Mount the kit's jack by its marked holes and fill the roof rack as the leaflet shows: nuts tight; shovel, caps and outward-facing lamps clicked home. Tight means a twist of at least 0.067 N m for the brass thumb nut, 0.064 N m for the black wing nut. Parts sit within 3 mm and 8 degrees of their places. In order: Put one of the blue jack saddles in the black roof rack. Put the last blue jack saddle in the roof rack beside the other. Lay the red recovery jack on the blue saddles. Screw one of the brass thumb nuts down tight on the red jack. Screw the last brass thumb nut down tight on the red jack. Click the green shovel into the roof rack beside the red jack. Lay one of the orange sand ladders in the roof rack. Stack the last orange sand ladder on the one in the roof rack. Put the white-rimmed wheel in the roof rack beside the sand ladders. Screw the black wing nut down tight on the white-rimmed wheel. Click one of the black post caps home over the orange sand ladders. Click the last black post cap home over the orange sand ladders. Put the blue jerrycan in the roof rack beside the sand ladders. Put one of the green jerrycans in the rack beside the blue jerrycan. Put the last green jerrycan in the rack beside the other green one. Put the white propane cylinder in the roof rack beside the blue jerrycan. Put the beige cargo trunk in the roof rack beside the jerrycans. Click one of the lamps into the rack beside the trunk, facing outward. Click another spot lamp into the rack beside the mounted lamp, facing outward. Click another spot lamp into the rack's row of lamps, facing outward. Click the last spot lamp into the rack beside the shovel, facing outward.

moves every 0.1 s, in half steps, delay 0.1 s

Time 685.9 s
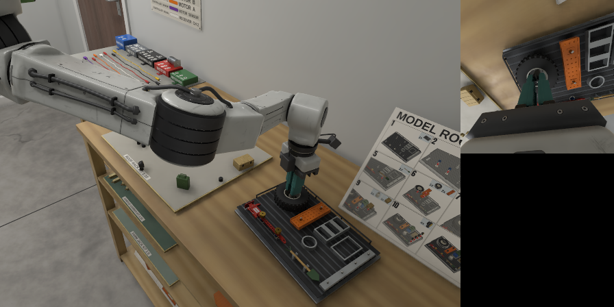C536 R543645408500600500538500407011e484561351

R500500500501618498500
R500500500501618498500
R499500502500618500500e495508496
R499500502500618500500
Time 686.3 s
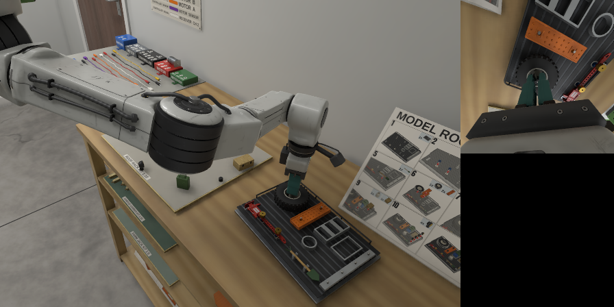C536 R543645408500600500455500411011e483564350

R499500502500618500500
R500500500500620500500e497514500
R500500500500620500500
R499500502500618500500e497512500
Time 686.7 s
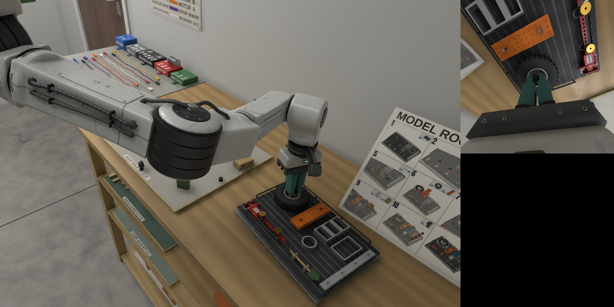C536 R543645408500600500403500476011e483566349

R499500502500618500500
R499500502500618500500
R502500501500618500500e496516502
R502500501500620500500
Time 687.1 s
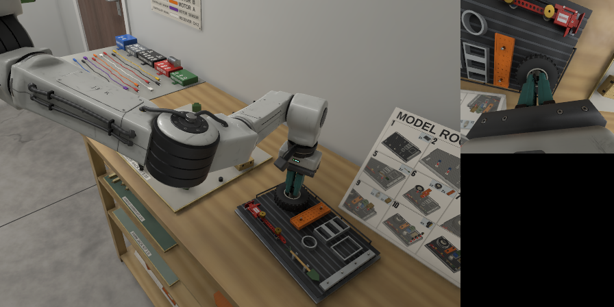C536 R543645408500600500419500558011e482570349

R502500501500620500500e494514500
R502500501500618500500
R502500501501618498500
R502500501501618498500e493522502
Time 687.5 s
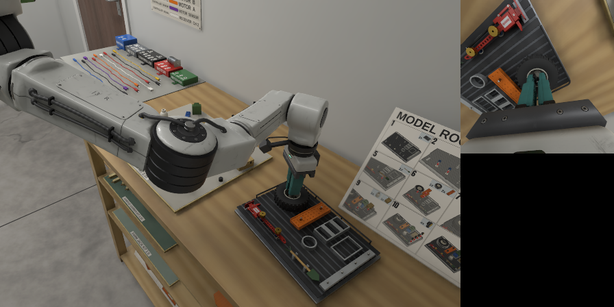C536 R543645408500600500491500600011e481573350

R500500500500620500500
R500500500500620500500e495520503
R500500500498618499500
R500500500498618499500
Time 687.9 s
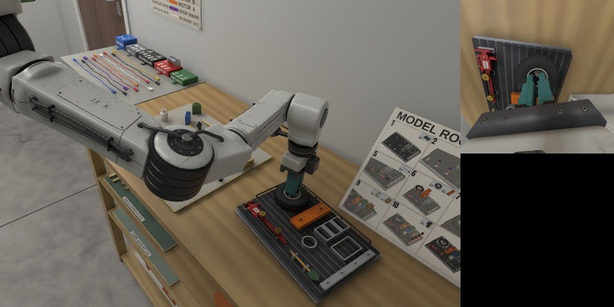C536 R543645408500600500570500571011e480578350

R500500500500618500500e493524508
R500500500500616500529
R500500500500596500500
R500500500500568500500
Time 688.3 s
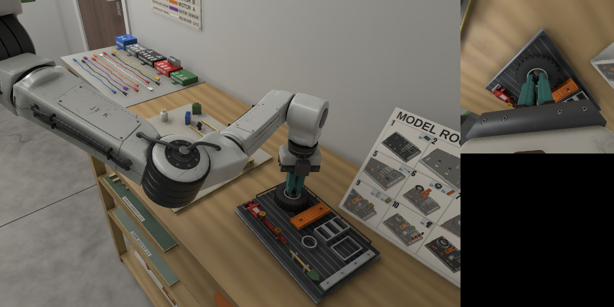C536 R543645408500600500600500496011e478583352

R500500500500536500500
R500500500500514500500
Re503494497
hold
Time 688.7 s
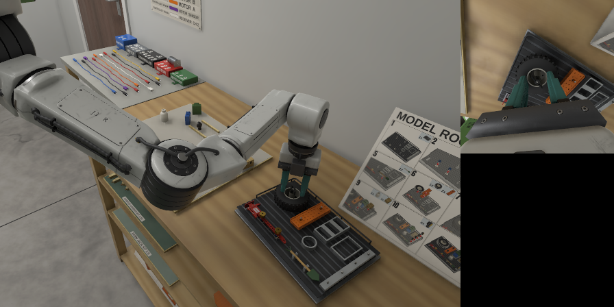C536 R543645408500600500596500472040e477586353

hold
R500498500
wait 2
R500498500500464500500
R500498500500428500500
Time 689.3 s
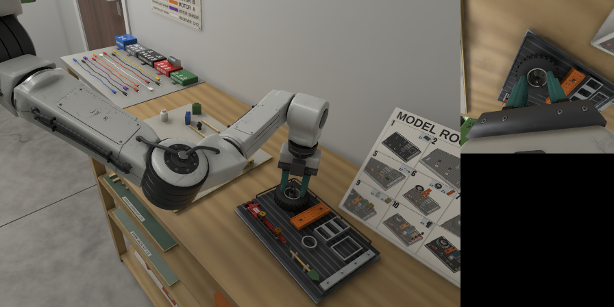C536 R543645408500600500597500475040e477586353

R500498500500406500500e507476492
R498500499500396500500
R498500499500392500500e508472491
R500500500500392500500
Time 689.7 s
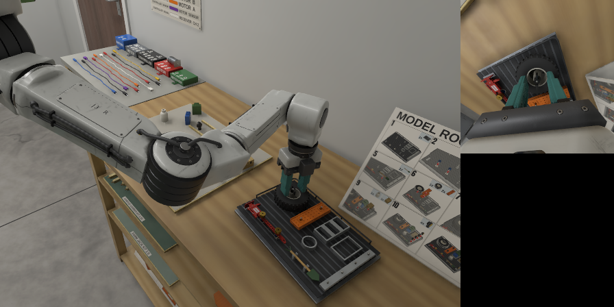C536 R543645408500600500590500543040e479582351

R500498500500392500500
R499500502500392500500e507476495
R500500500500392500500
R500498500500392500500
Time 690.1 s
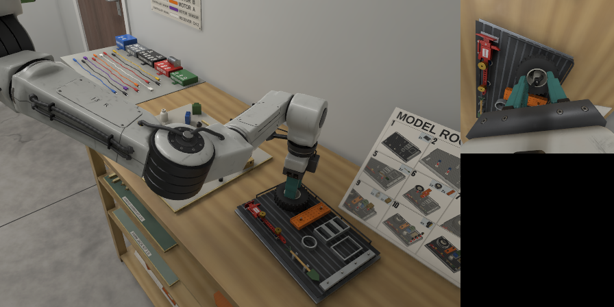C536 R543645408500600500533500594040e480577350

R500498500502392501500e507478498
R498498499500390500500
R500498500500390500500
R500500500499392502500e506482502
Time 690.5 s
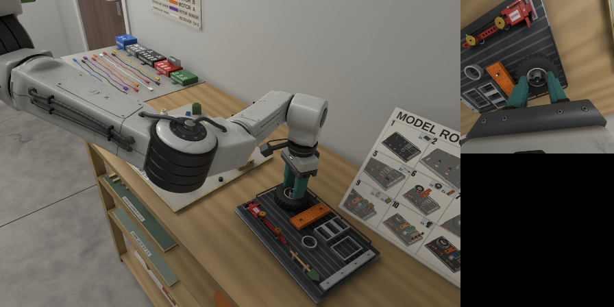C536 R543645408500600500456500590040e481572349

R500500500500392500500
R500498500500396500466e503478497
R498500499500414500500
R500498500500436500500
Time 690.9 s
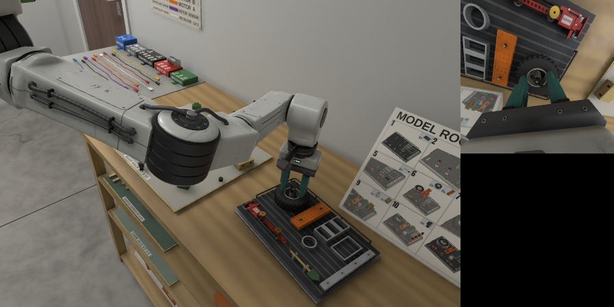C536 R543645408500600500406500535040e482569349

R500500500500464500500
hold
hold
hold
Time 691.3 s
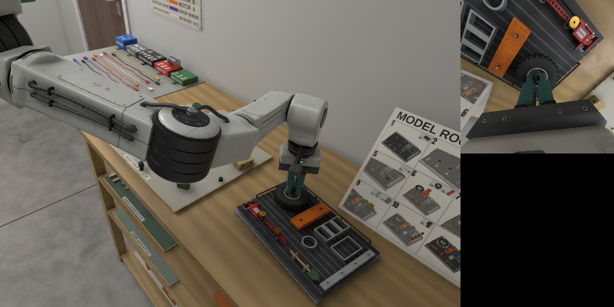C536 R543645408500600500401500513011e482568350

hold
hold
R500498500500540500497
R500498500500580500500e499510502
R500498500500604500500
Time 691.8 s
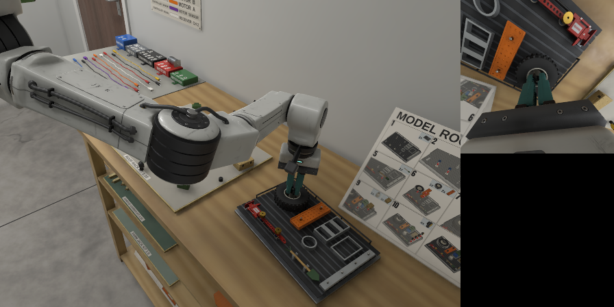C536 R543645408500600500405500532011e482569350

R500498500500612500500e496512499
R500498500500618500500
R500498500500618500508
R500498500500618500500e494518500
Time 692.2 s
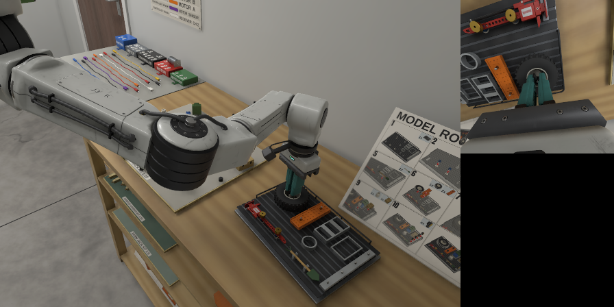C536 R543645408500600500459500591011e481572350

R500498500500620500500
R500498500500620500500e495518503
R499498502500620500500
R499498502500618500500e492524503
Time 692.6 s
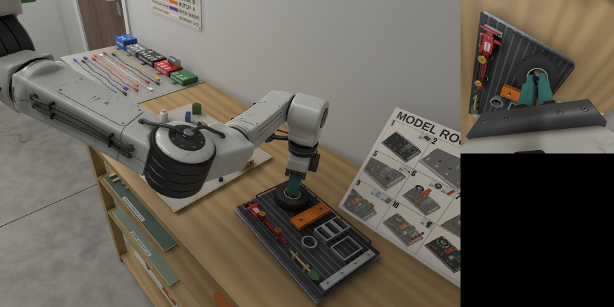C536 R543645408500600500542500591011e480576350

R499500502501614498500
R499500502501594498500e495520503
R499500502500570500500
R499500502500540500500
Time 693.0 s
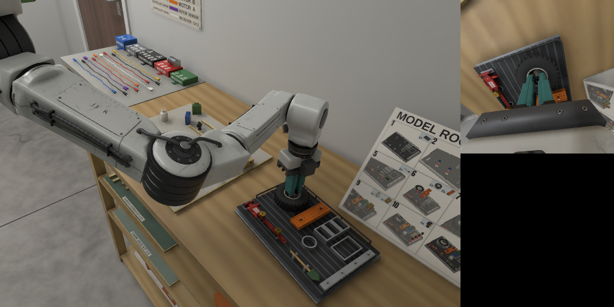C536 R543645408500600500592500538011e479581351

R499498502500514500508
R500498500500504500508
hold
hold
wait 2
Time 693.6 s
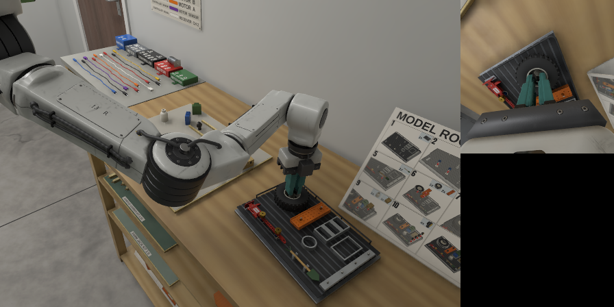C536 R543645408500600500596500527012e478582351

hold
R499498502500500500510
hold
R500500500
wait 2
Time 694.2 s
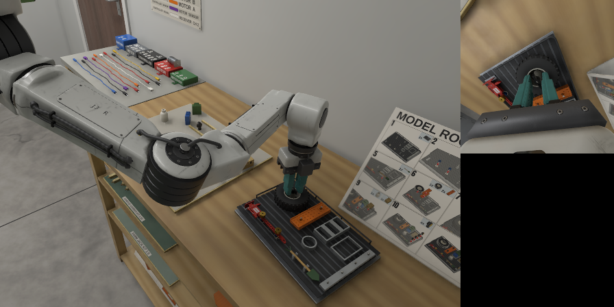C536 R543645408500600500596500527022e478582352

hold
R497480500
R489460504500498500504e503480487
R460452518500488500500e497482476
R428462533500476500500e490494472
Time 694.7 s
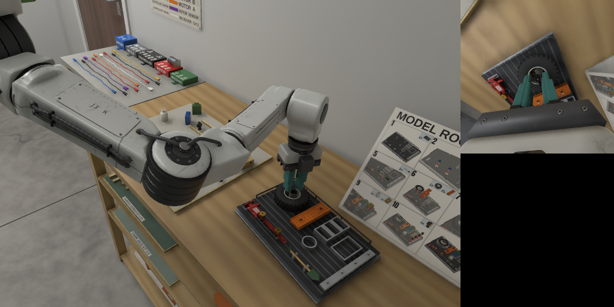C536 R542641408500600500596500528022e479580350

R404480546500468500500e484508476
R390498552500464500500e482518481
R383506554500462503500e485522490
R383508554500462503500e490520496
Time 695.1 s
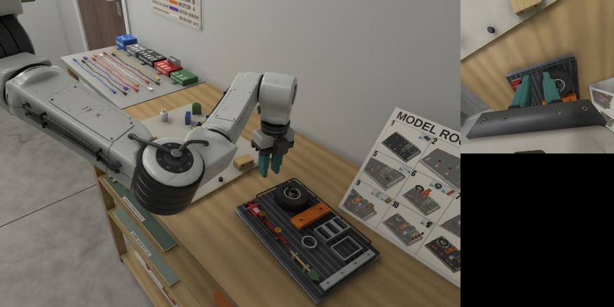C536 R524636417501600500588499547026e476581345

R383512554500462503500e493520505
R391516551500464500500e495520512
R426522536500474500500e496520510
R462524519e496516507
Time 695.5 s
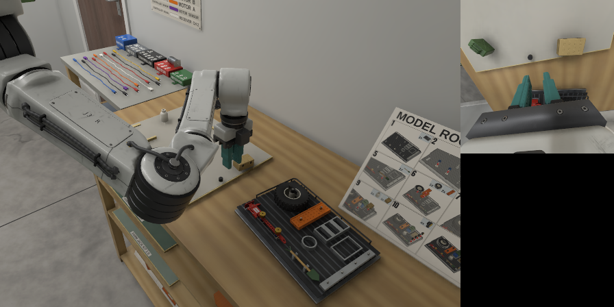C536 R500639427501600500572500569026e474585345

R486516507500496503500
hold
hold
hold
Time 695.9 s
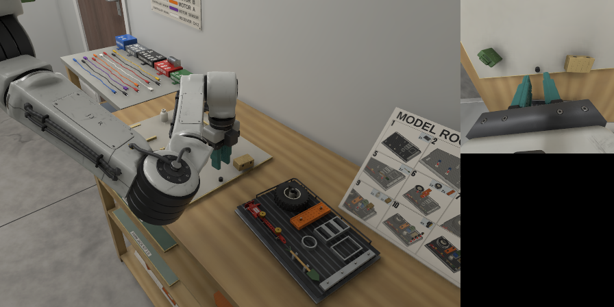C536 R495642430500600500568500573026e474587346

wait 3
R500512500
R500526500
R500542500
R498550499
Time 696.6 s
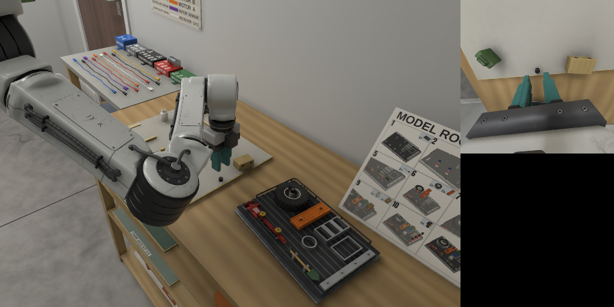C536 R495645430499600500568500573026e473589347

R498546499
R500534500
R500522500
R500516500501500498480
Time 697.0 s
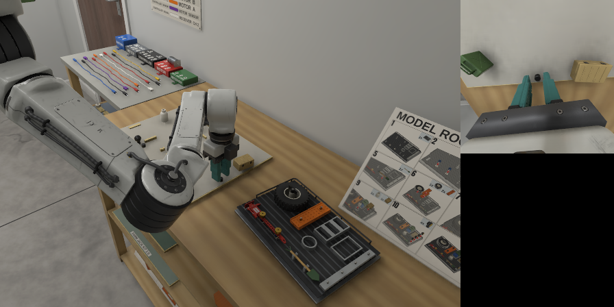C536 R495654429499600500568501573026e471593347

R500508500e501498498
R500504500500500500500
hold
hold
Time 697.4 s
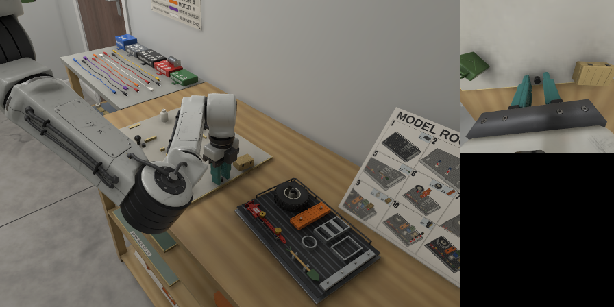C536 R495656429500600500568500573026e470594347

hold
hold
hold
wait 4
R500478500
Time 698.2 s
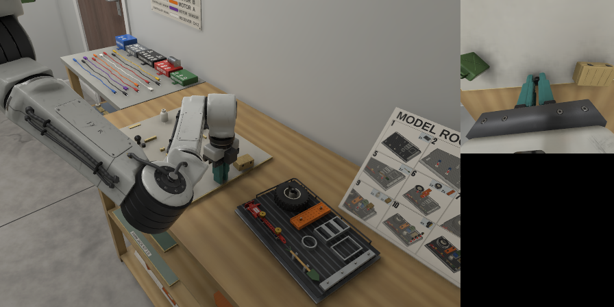C536 R495656429500600500568500573012e470594347

R500452500
R503428497
R512420489500498500500e518458489
R540432463500492500500e512450474
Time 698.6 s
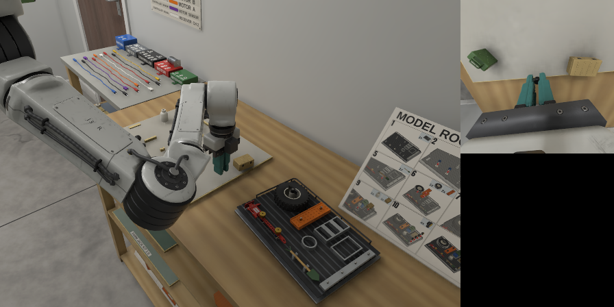C536 R495646429500600500568500573012e472591346

R571452437499488502500e503452463
R593474419499486502500e495460461
R602486411500484500500e493464465
R605492408500482500500e495466469
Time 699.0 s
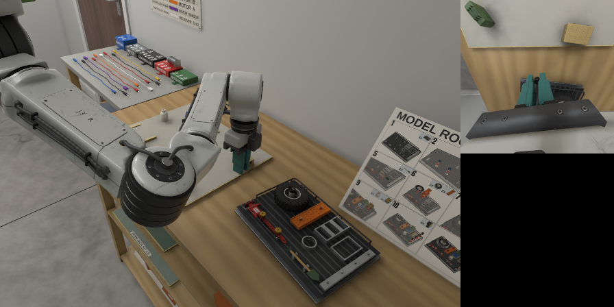C536 R511637416499600500561501579012e473581340

R603492410500482500500e500468479
R603492410500484497500e505468488
R600496410500484497500e508470497
R586516424500486500500
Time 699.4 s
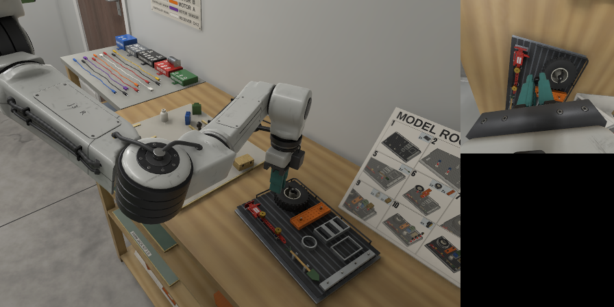C536 R533635397500600500551500586012e473574336

R567536442498488499500
R539544468
R513540488
R501524498
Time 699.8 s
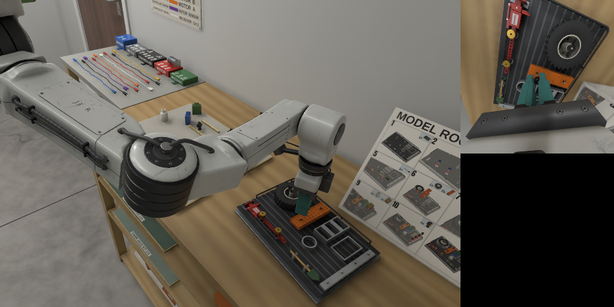C536 R546642387500600500545500589012e475574338

R499510502500498500500
hold
hold
hold
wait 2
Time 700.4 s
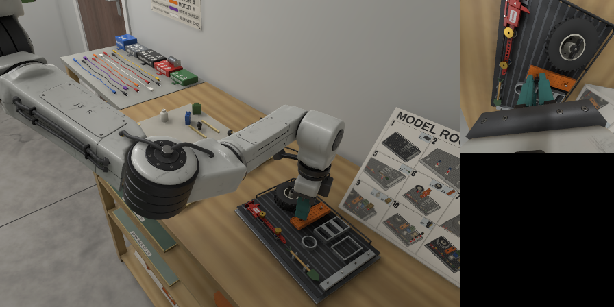C536 R546644387500600500544500590012e475575339

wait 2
R500502500
R499504502
R499506502
R500506500
R500506500
